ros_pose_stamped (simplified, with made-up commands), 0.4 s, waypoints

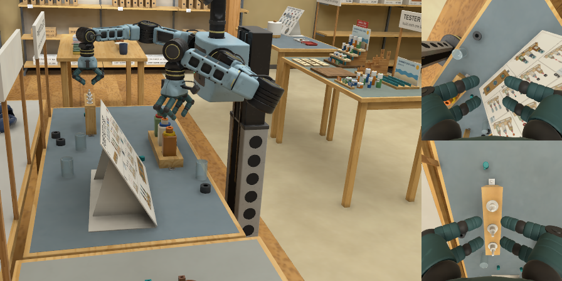R 547 -298 181, -1 0 -100, -100 0 1, 24, tips 19 -21 109, 19 20 109, -19 20 109, -19 -20 109. L 289 408 250, 0 0 -100, 75 66 0, 33, tips 19 25 109, 19 -25 109, -19 -24 109, -19 25 109. Base. Camera 549 1826 728, -24 -90 -35, -97 24 5
right_pose: {position: {x: 0.5471, y: -0.2982, z: 0.1812}, orientation: {x: 0.708, y: -0.706, z: -0.002, w: 0.002}}
right_gripper: {position: 0.0244}
right_thumb: {thumb_x: 0.0186, thumb_y: -0.0205, thumb_z: 0.1092}
right_index: {index_x: 0.0186, index_y: 0.0201, index_z: 0.1086}
right_middle: {middle_x: -0.0186, middle_y: 0.0200, middle_z: 0.1087}
right_ring: {ring_x: -0.0186, ring_y: -0.0204, ring_z: 0.1090}
left_pose: {position: {x: 0.2891, y: 0.4083, z: 0.2495}, orientation: {x: -0.410, y: -0.912, z: -0.001, w: 0.000}}
left_gripper: {position: 0.0332}
left_thumb: {thumb_x: 0.0186, thumb_y: 0.0248, thumb_z: 0.1090}
left_index: {index_x: 0.0186, index_y: -0.0247, index_z: 0.1094}
left_middle: {middle_x: -0.0186, middle_y: -0.0244, middle_z: 0.1091}
left_ring: {ring_x: -0.0186, ring_y: 0.0246, ring_z: 0.1093}
base: {forward: 0.0000, left: 0.0000, turn_left: 0.000}

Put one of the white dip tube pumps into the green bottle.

right_pose: {position: {x: 0.5445, y: -0.2987, z: 0.1283}, orientation: {x: 0.711, y: -0.703, z: -0.002, w: -0.001}}
right_thumb: {thumb_x: 0.0186, thumb_y: -0.0205, thumb_z: 0.1093}
right_index: {index_x: 0.0186, index_y: 0.0203, index_z: 0.1088}
right_middle: {middle_x: -0.0186, middle_y: 0.0201, middle_z: 0.1085}
right_ring: {ring_x: -0.0186, ring_y: -0.0209, ring_z: 0.1087}
left_pose: {position: {x: 0.2893, y: 0.4082, z: 0.2496}, orientation: {x: -0.410, y: -0.912, z: -0.001, w: 0.000}}
left_gripper: {position: 0.0335}
left_thumb: {thumb_x: 0.0186, thumb_y: 0.0249, thumb_z: 0.1090}
left_index: {index_x: 0.0186, index_y: -0.0245, index_z: 0.1093}
left_middle: {middle_x: -0.0186, middle_y: -0.0239, middle_z: 0.1094}
left_ring: {ring_x: -0.0186, ring_y: 0.0248, ring_z: 0.1094}
